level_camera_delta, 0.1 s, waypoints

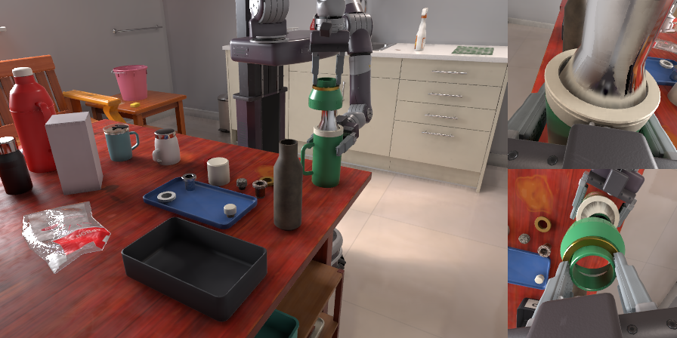R 189 195 997, -1 100 0, 99 1 -10, 50. L 195 390 1005, -64 21 -74, -76 0 65, 87. Base. Camera 1252, -1 41 91, 100 3 0

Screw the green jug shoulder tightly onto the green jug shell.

R517503520501462499491 L500500501500501501486 B500500500
